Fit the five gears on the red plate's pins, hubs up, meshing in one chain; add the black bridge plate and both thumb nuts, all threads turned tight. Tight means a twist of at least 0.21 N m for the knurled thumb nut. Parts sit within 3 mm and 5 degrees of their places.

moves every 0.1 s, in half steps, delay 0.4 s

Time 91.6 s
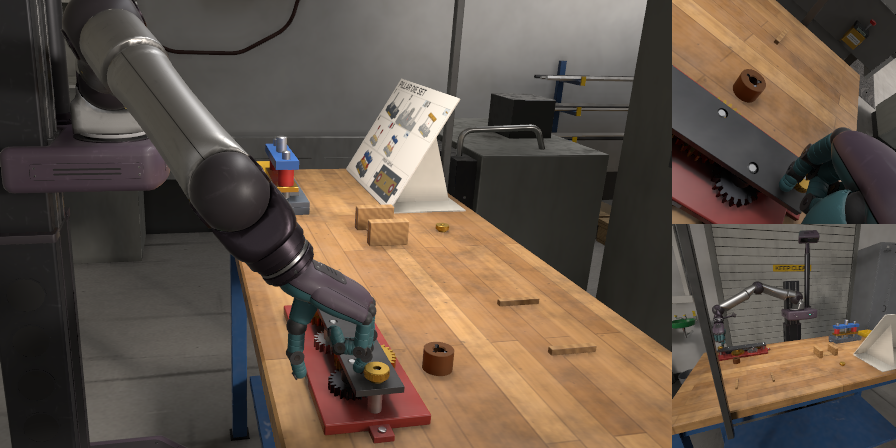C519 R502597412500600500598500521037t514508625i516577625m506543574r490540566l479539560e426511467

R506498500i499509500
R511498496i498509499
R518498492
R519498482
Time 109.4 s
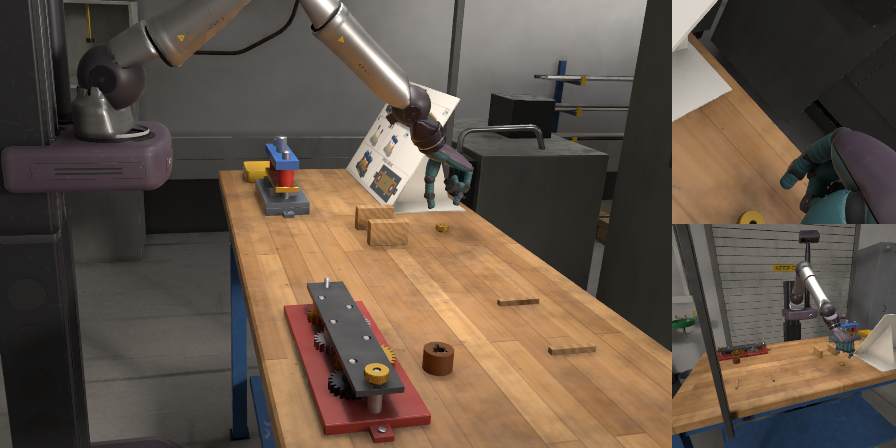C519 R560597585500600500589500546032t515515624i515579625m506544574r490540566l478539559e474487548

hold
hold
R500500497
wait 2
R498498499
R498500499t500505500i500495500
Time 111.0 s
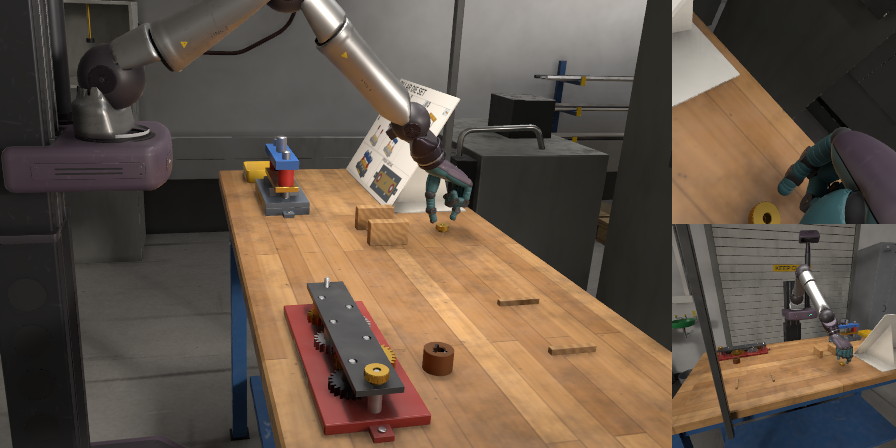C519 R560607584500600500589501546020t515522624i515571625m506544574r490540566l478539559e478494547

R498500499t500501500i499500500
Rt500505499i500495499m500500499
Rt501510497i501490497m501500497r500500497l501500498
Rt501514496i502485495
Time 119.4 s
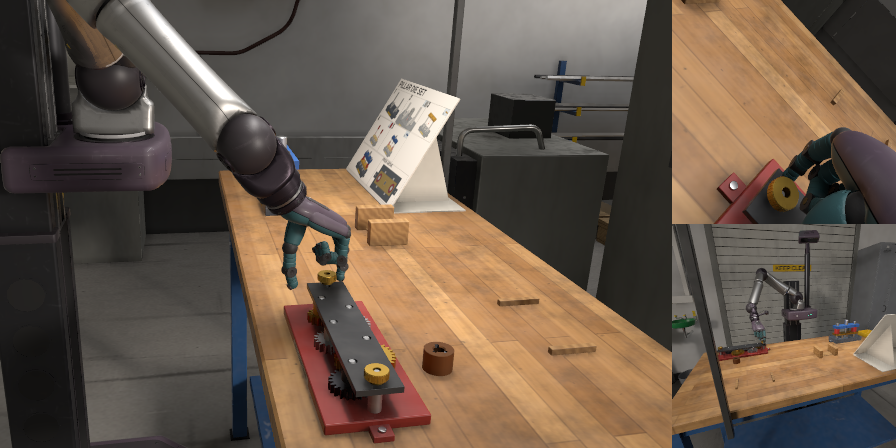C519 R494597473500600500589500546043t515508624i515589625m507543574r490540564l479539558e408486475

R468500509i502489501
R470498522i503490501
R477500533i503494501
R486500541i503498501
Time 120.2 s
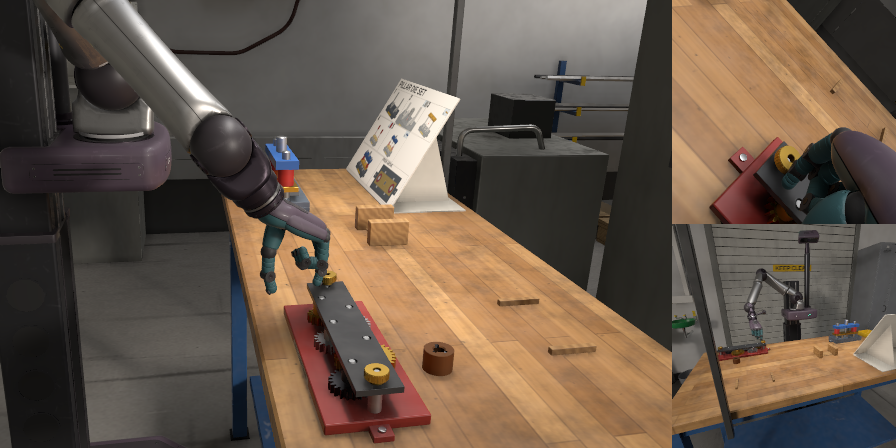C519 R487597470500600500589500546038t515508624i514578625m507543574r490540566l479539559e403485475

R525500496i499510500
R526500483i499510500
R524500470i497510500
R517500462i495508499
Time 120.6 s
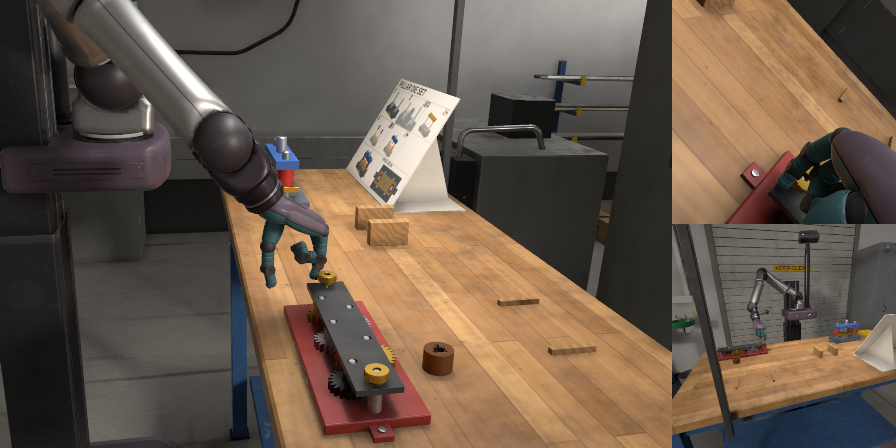C519 R488597475500600500589500547038t515508624i518578625m507543574r490540566l479539559e404484475

R506500460i494501499
R494500468i495494500
R482498481i497490501
R476498494i499488501
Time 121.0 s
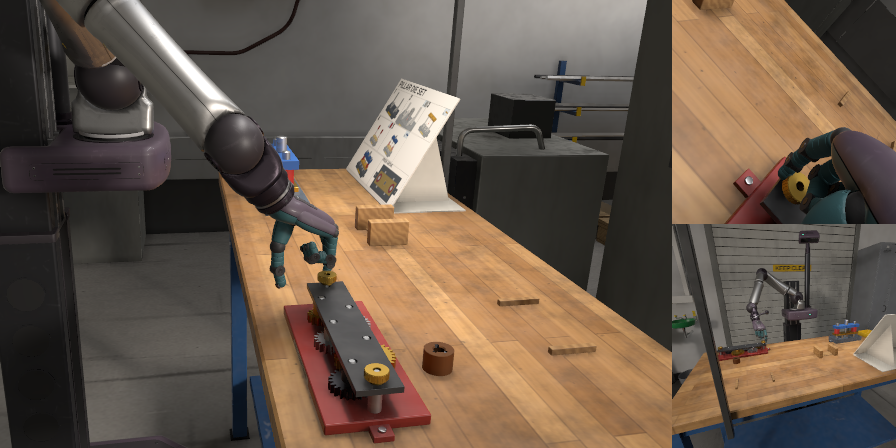C519 R492597474500600501588500548045t515508624i519594625m507543574r490540566l479539559e407486474

R472498510i501489501
R473500522i502489501
R478500534i503491500
R484502542i503496500
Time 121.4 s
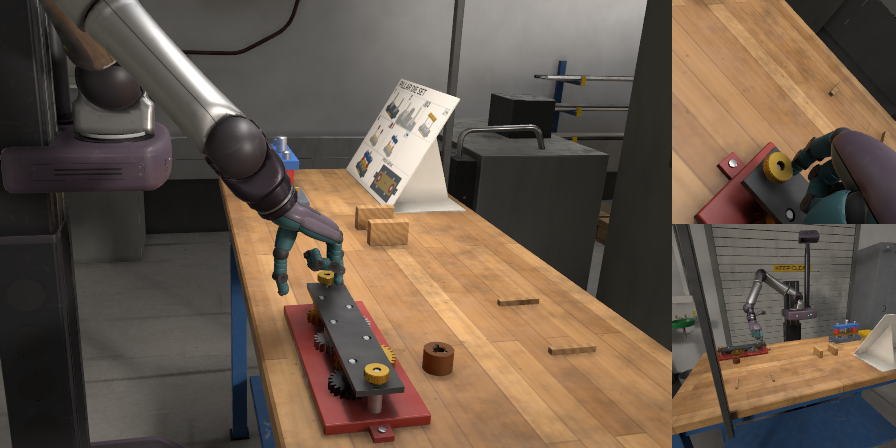C519 R491597468500600500589500546045t515508624i512593624m507543574r490540566l479539559e405487474

R497502537
R508502531500498500500i502505501
R517502520i501508501
R522500509i500509500
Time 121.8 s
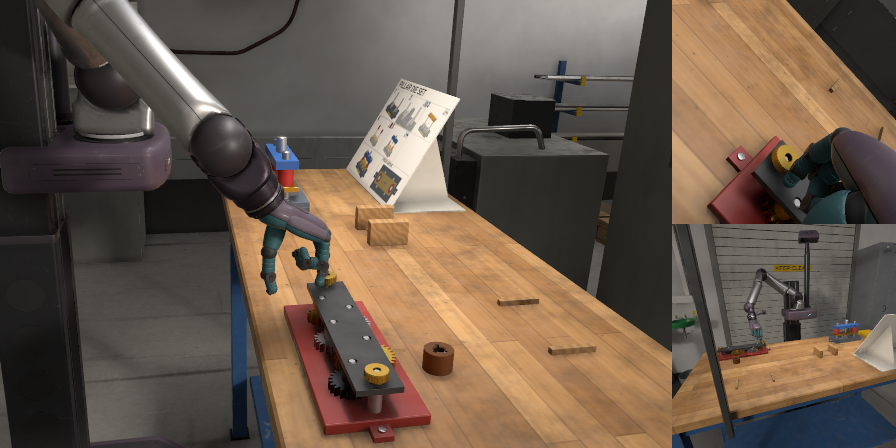C519 R487597470501600500589500545038t515508624i514578625m507543574r490540566l479539559e402485475

R527500494i499511500
R527500481i498511500
R524500470i498511499
R516498461
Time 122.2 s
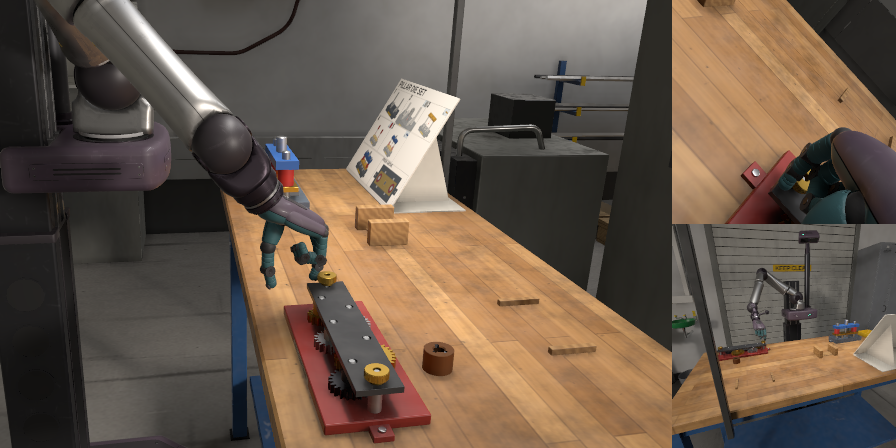C519 R488597475501600500588499547037t515508624i517577626m507543574r490540566l479539559e404485475

R505500461
R492498469i497493501
R482498481i496490501
R474498493i497487501
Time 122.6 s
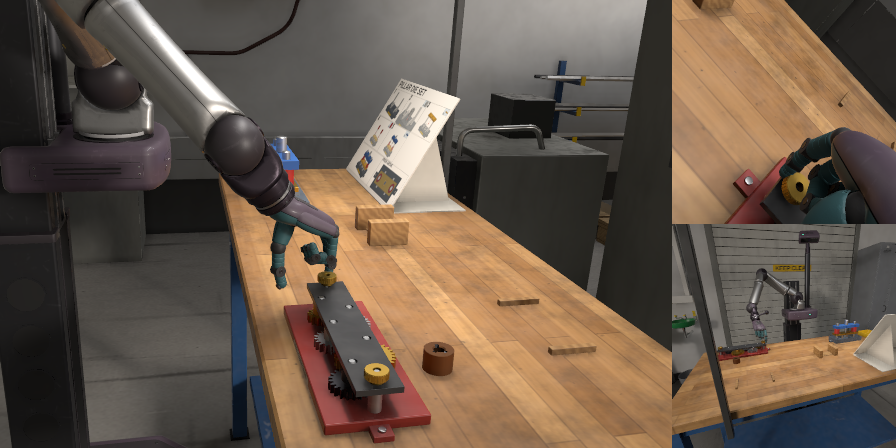C519 R492597473500600500588499548046t515508624i518594625m507543574r490540566l479539559e407487474

R472500507i499486501
R472500520i502487501
R478500534i502489501
R484502542i502494500
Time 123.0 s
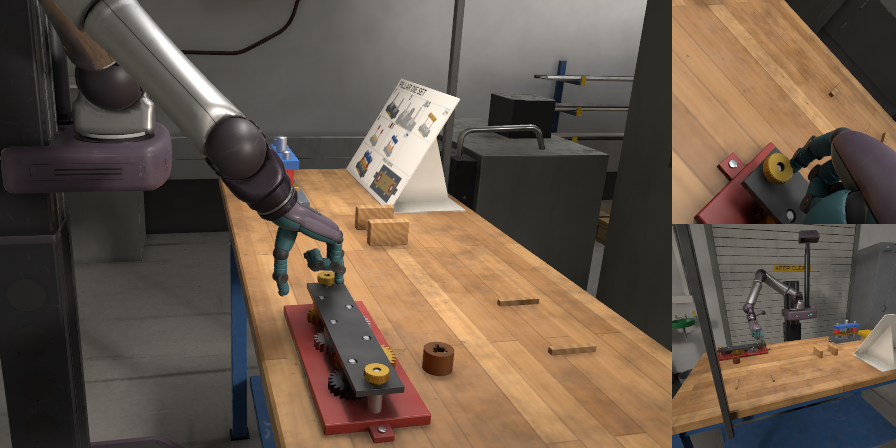C519 R491597468501600500588500547046t515508624i512595624m507543574r490540566l479539559e405487474

R497500537i502500500
R506500529i502505500
R507500519i501507501
Ri501509501
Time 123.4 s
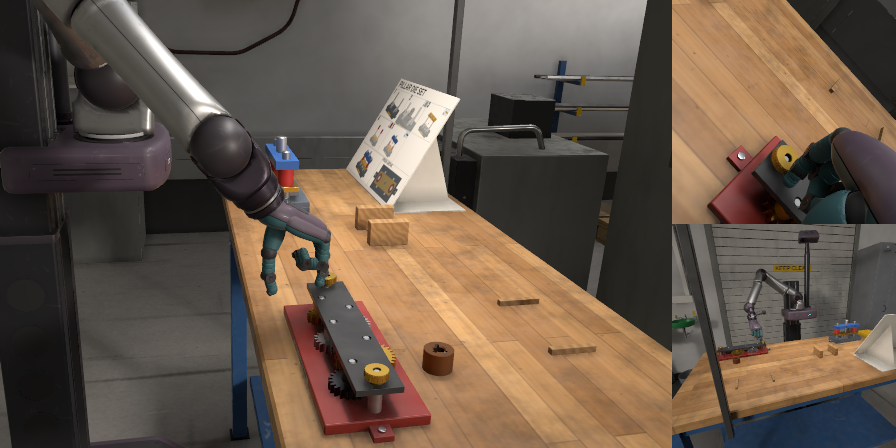C519 R487597470501600500589499546037t515508624i513577625m507543574r490540566l479539559e402485475

R503500505i500510500
Ri499510500
Ri499509499
Ri498507500
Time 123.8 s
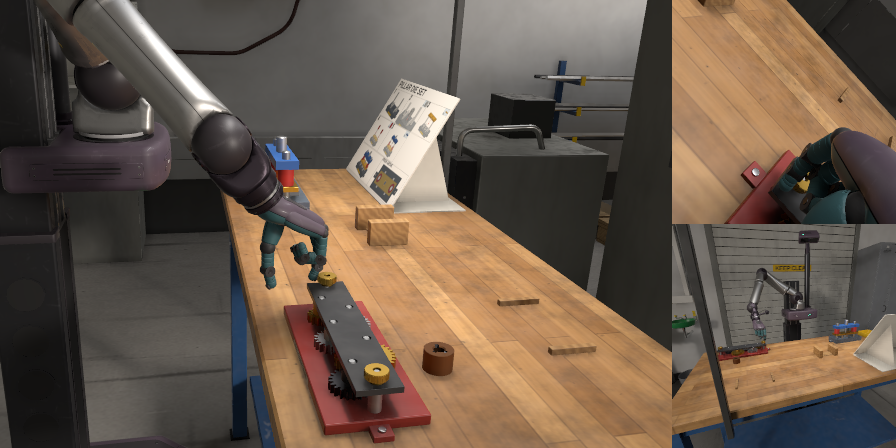C519 R487597475501600500589499546037t515508624i516576625m507543574r490540566l479539559e403485475

R506500500
R513500498
R521500494i498504499
R525500484i498503499
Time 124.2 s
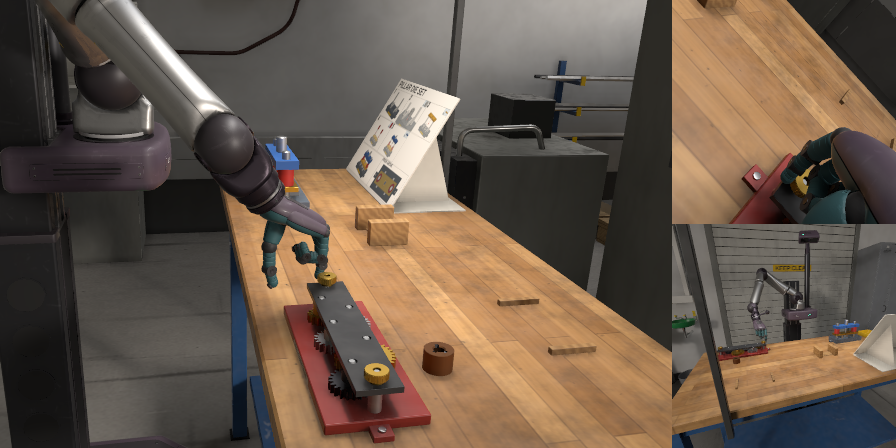C519 R488597475500600500588500547041t515508624i516585626m507543574r490540566l479539559e403485475

R522498474
R518498465i497499499
R506498463i496495500
R495500466i497491500
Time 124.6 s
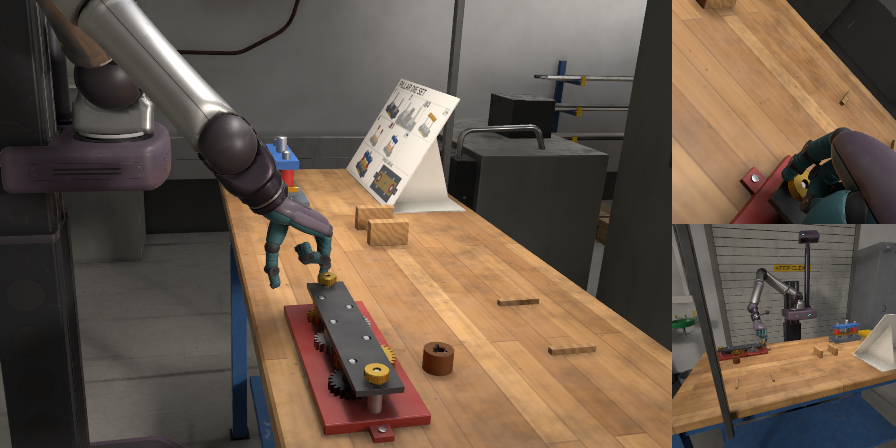C519 R490597476500600500588499547043t515508624i517588626m507543574r490540566l479539559e405485475

R484500478i499489501
R478500489i501488501
R473498503i502489501
R471498515i503489501
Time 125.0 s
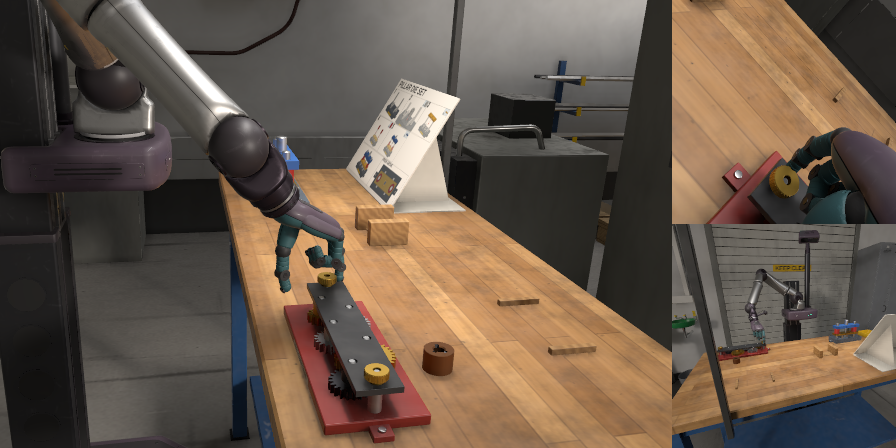C519 R493597470500600500588500547046t515508624i513594624m507543574r490540566l479539559e407487474

R473500527
R480502538i503495500
R491502537i502501500
R502500534i502505500
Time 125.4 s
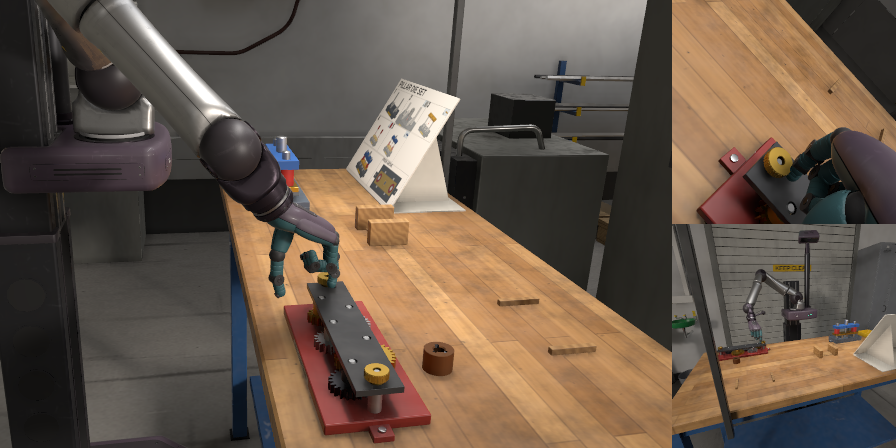C519 R490597468501600500589500546042t515508624i512586625m507543574r490540566l479539559e404486474

R511500523i501507501
R519500512i500509501
R524500500i499510500
R525500487i499511500
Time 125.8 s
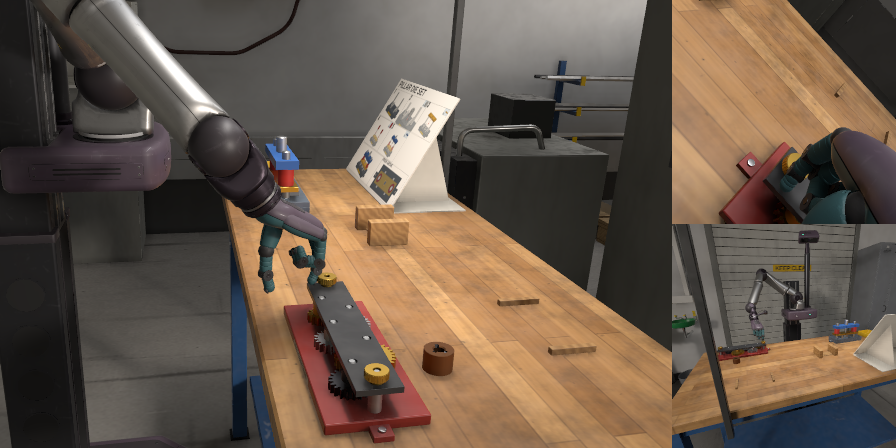C519 R487597473501600500589499546036t515508624i515576625m507543574r490540566l479539559e402485475

R524500476i498511499
R519500463i498511499
R510500458i496505499
R498500463i496497500
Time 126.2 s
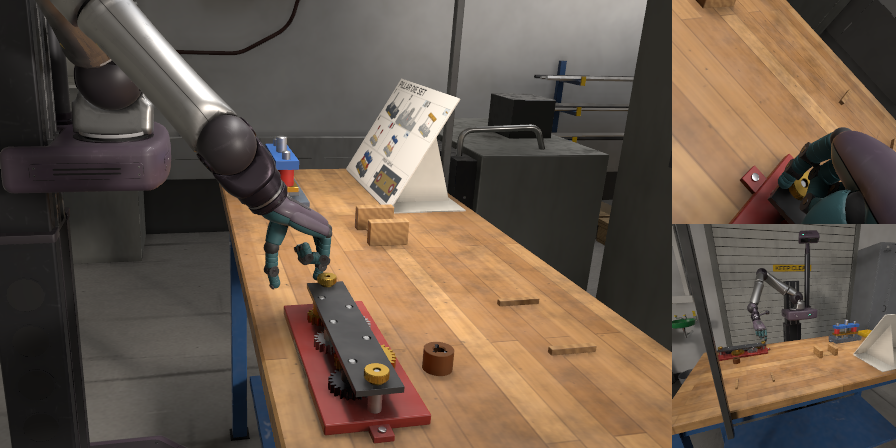C519 R489597476500600501588499547038t515508624i518579626m507543574r490540566l479539559e405486475

R491498474i496492501
Ri497489501
Ri498487501
Ri500489501
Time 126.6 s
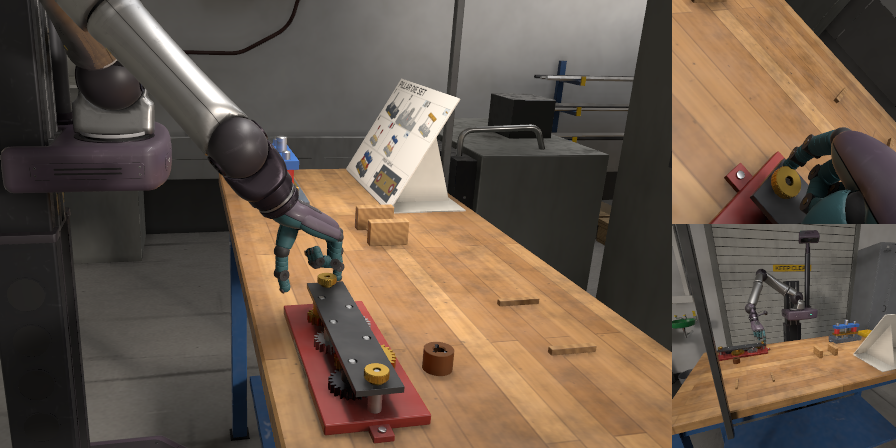C519 R493598471500600500588499547047t515508624i517597624m507543574r490540566l479539559e407487474

Ri501492500
Ri502494500
R495500503
R489500504i502498501
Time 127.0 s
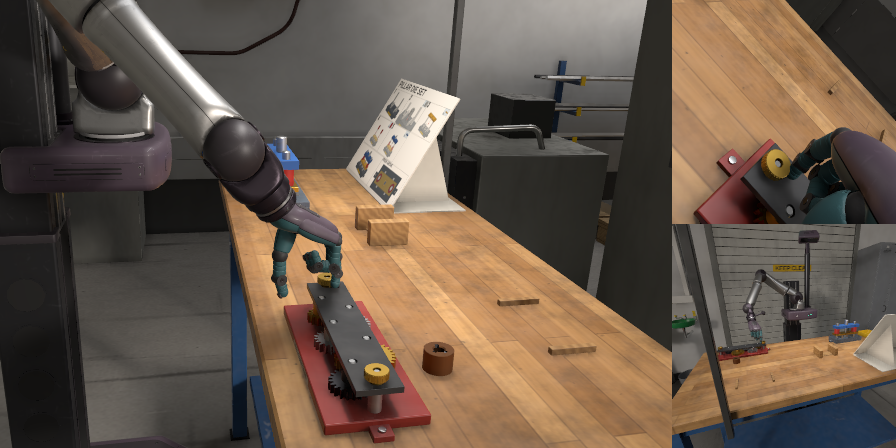C519 R492597468501600500589500546042t515508624i512587625m507543574r490540566l479539559e406488473

R482498505i502500501
R477498511i502502501
R476498521i503501500
R479500532
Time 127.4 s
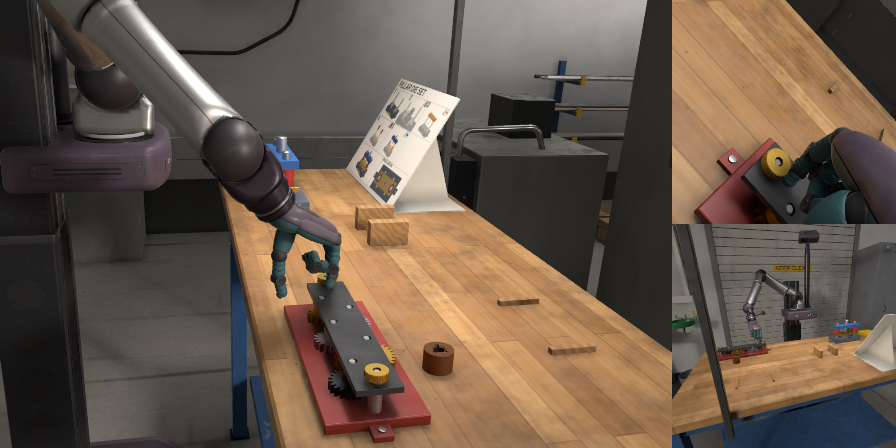C519 R492597468500600500589500546039t515508624i513581625m507543574r490540566l479539559e406488473

R487500539i503504500
R498500536i502507500
R509500529i501509500
R518500519i500510500
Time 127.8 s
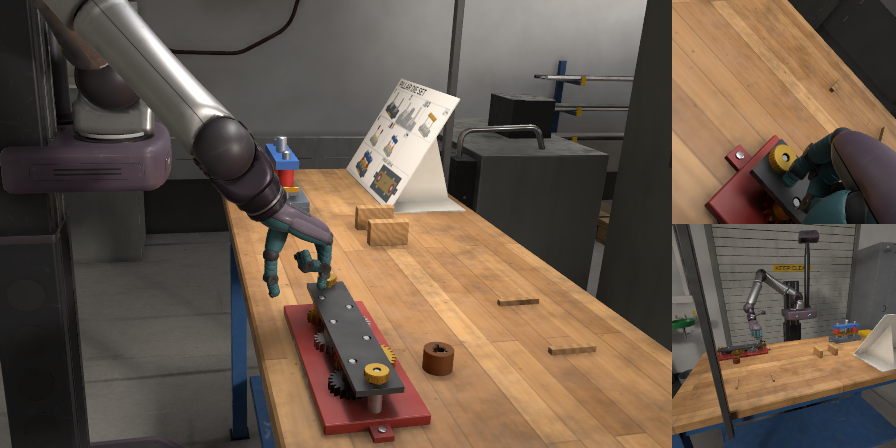C519 R488597469501600500589500546038t515508624i514579625m507543574r490540566l479539559e402486474

R523500507i499509500
R527498494i499509500
R526498483i499507499
R520498480
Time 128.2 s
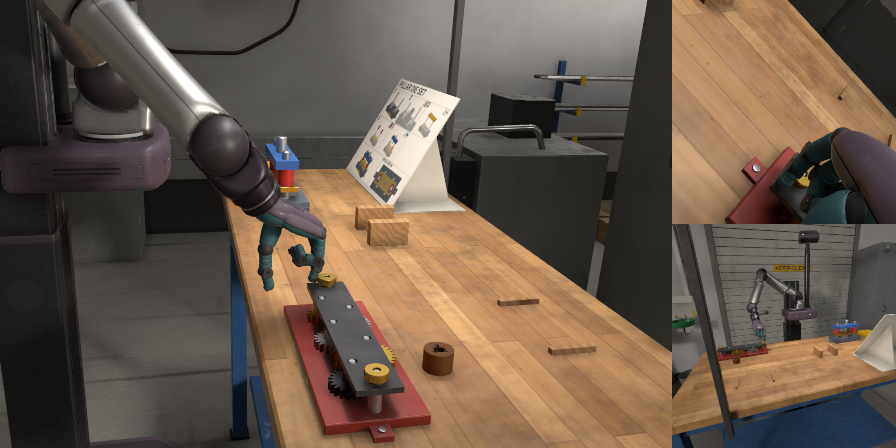C519 R487597475501600500589500546039t515508624i517581626m507543574r490540566l479539559e403485475

hold
Ri495500500
Ri496495500
Ri496493500
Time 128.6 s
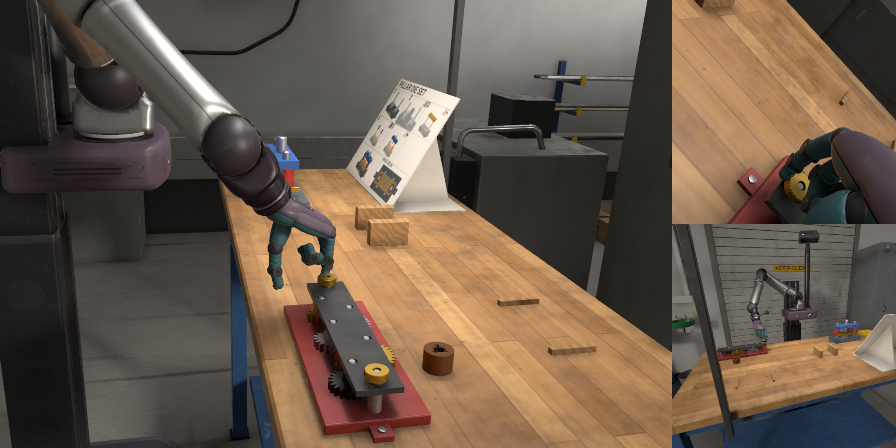C519 R491597475500600501588500548043t515508624i520589626m507543574r490540566l479539559e406486474

Ri496490500
R501500490i496489501
R501498477i496487501
R499498467i497486501
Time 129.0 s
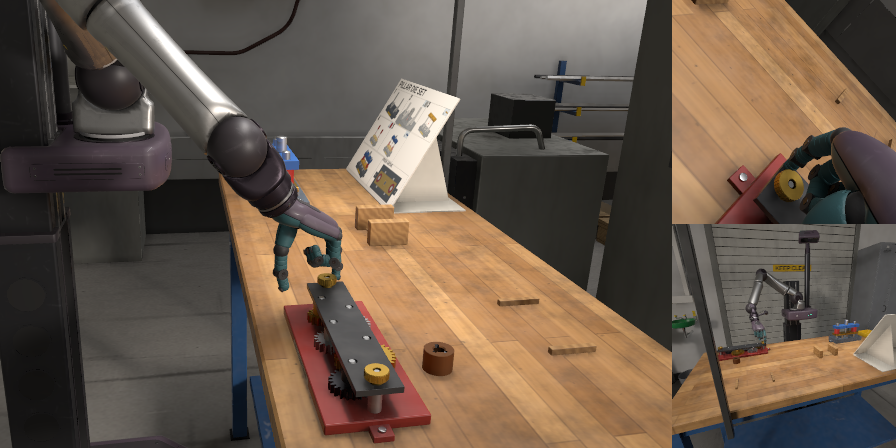C519 R492597474500600500588500547046t515508624i517594625m507543574r490540566l479539559e406486474

R492500466i498484500
R485500471i499482500
R475500486i502483500
R472498502i502486500
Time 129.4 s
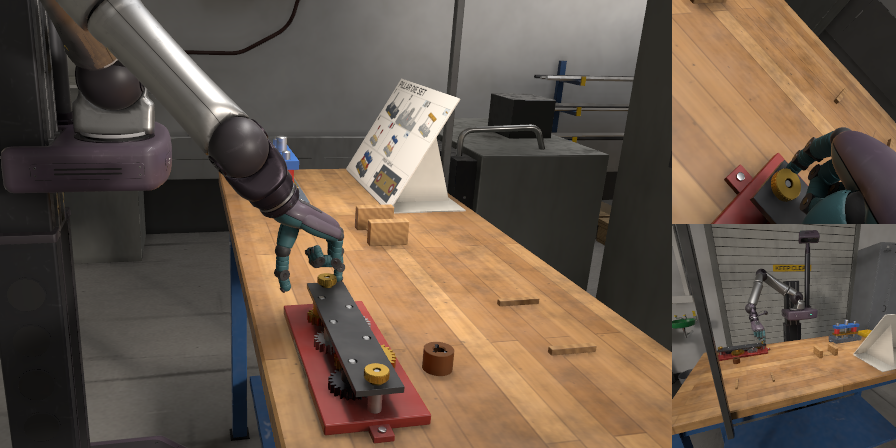C519 R493597473500600500588499547046t515508624i514594625m507543574r490540566l479539559e407487474

R473498516i501495500
R480498523i501503501
R483500528i501509501
R492500530i501510500
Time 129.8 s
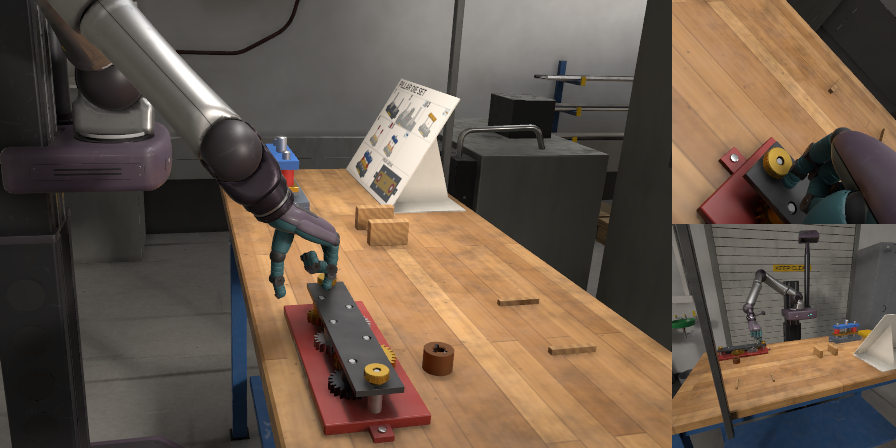C519 R490598468500600500589500546037t515508624i513577625m507543574r490540566l479539559e405487473

R502500531i501511500
R512500526i501512500
R521498516i500512500
R527498503i499513499
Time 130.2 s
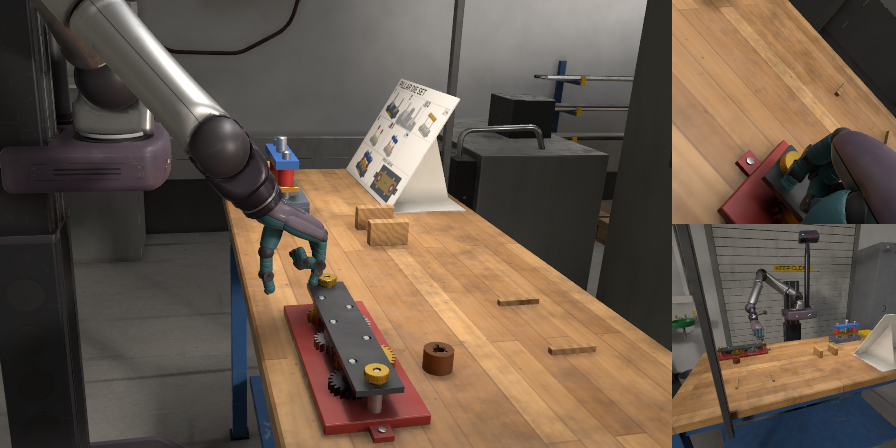C519 R486597472501600500589499546037t515508624i515577625m507543574r490540566l479539559e402486474

R529498488i498511499
R529500483i497515499
Ri497518499
R522500484i494521498
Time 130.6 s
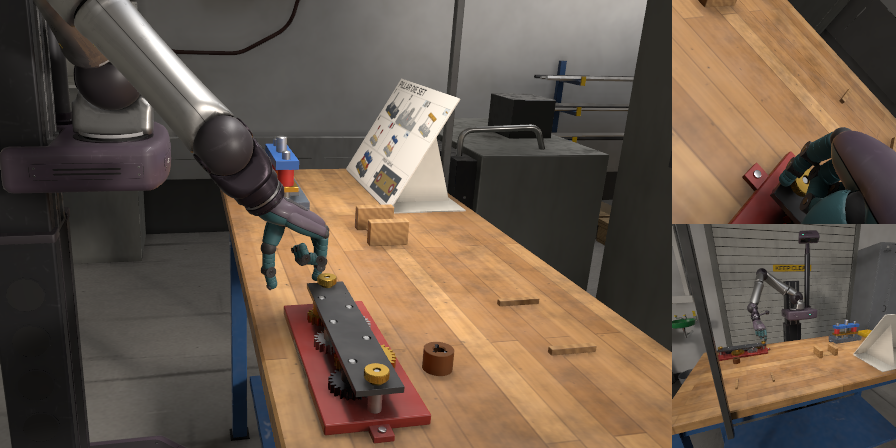C519 R488597475500600500588500547038t515508624i517580626m507543574r490540566l479539559e403485475

Ri493524498
Ri491526497
Ri490527496
R516500485t501504500i491514498
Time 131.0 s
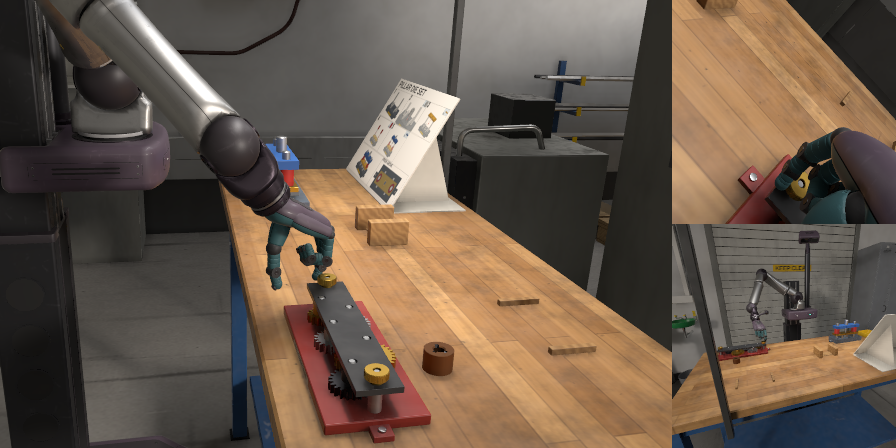C519 R489597475500600501588499548036t515508624i520575626m507543574r490540566l479539559e405486474

R501494490t500506500i494501499
R479486497t500506500i495498500
R477476499t500505500i496497500
R487470499t500505500
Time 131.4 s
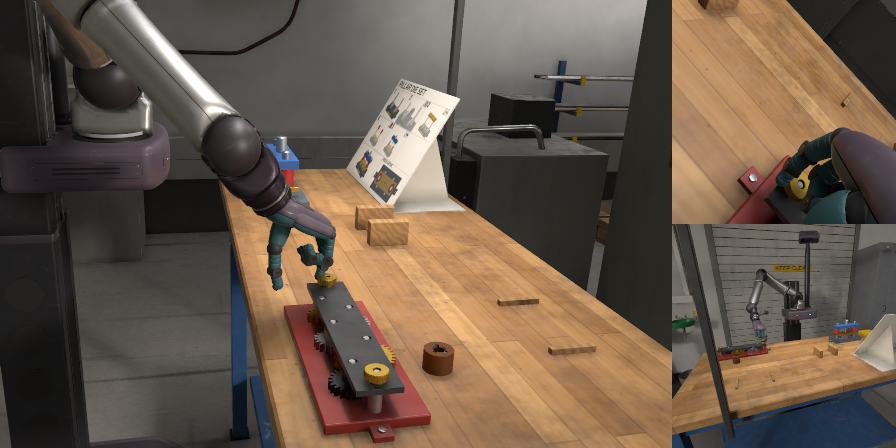C519 R489597475500600501587499549037t515509624i520579626m507543574r490540566l479539559e405486474

R520476504t500504500i499496500
R553486509t500501500i500497500
R567498511t500506499i500493499m500500499r500500499l500500499
R563506510t500501500i500499500m499500501r500499500l501500500
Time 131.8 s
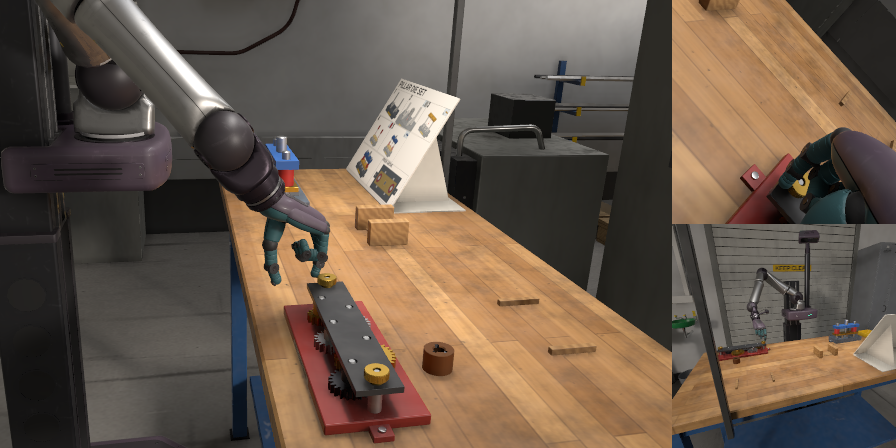C519 R487595474501600500588500547029t515516624i515576626m507543574r490540566l479539559e402483476

R540516509t500501500i500501500
R520524504r500500501l500500501
R504522501
R499514502
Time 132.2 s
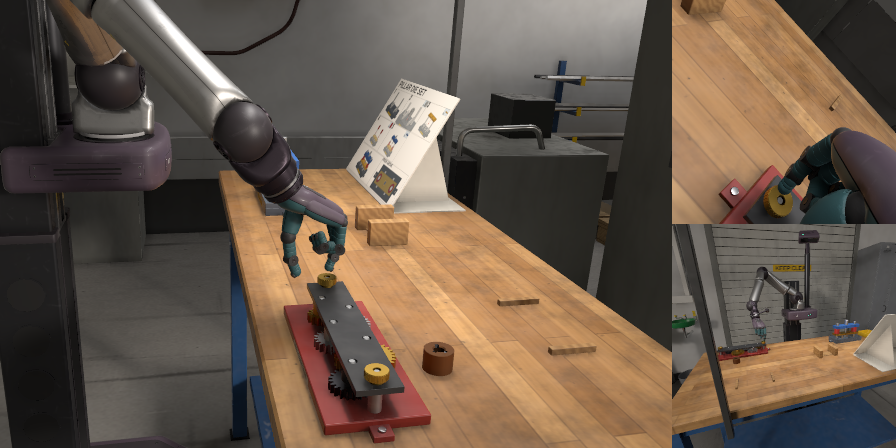C519 R497593476500600500589500546022t515520624i515571625m507543573r490540566l479539559e409484476

R499504502
hold
hold
Rt500505500i500495500
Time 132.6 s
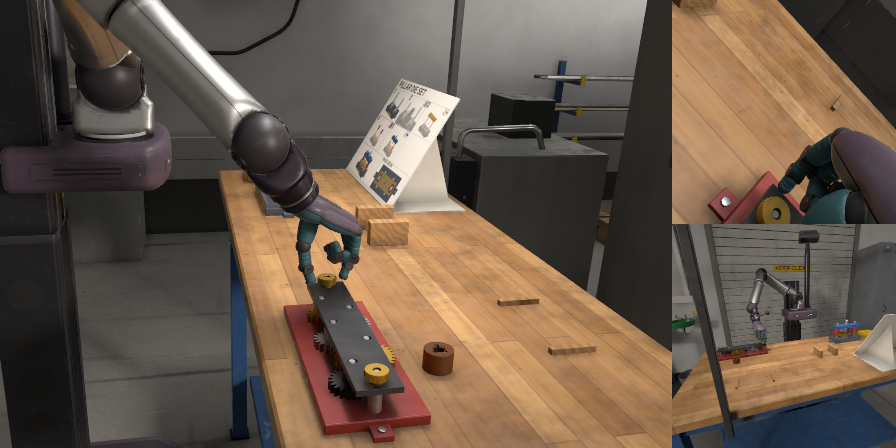C519 R499597476500600500589500546024t515520624i516574626m506543575r490540567l479539560e412486475

hold
R497498503i500495500
Rt500504500i500495500
Ri500495500
Rt500503500i500495500
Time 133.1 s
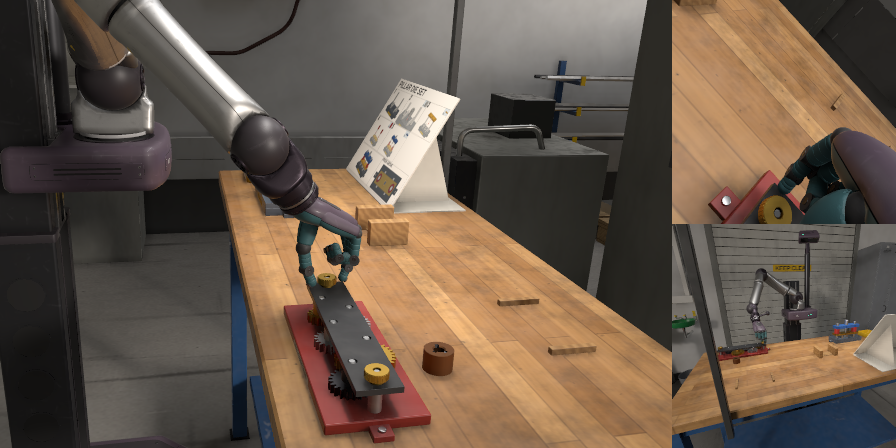C519 R499597476500600500589500546021t515522624i516572626m506543575r490540567l479539560e412487475

Rt500499500
Rt501510498i501489497m500500499r500500499l500500499
Rt502525492i503475490m500500497r500500497l501500497
Rt504537484i506464482
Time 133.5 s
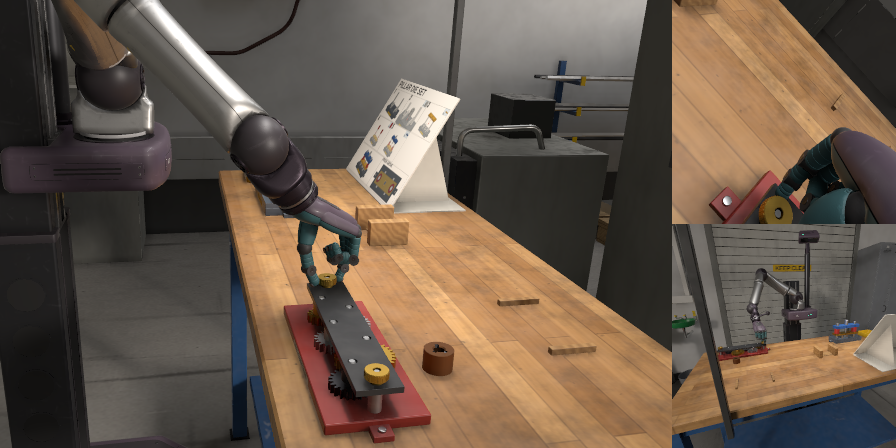C519 R499597476500600500589500546014t515525624i516566626m506543574r490540567l479539560e412486475

Rt504537484i507465482m500500497r500500497l501501497
Rt505538483i507464481m500500497r500500497l501500497
R499498502500504500500m500500497r500500497
R499498502500514500500m500500497r500500497l500500498
R499498502500526500500m500500497r500500497l500500498
R499498502500532500500
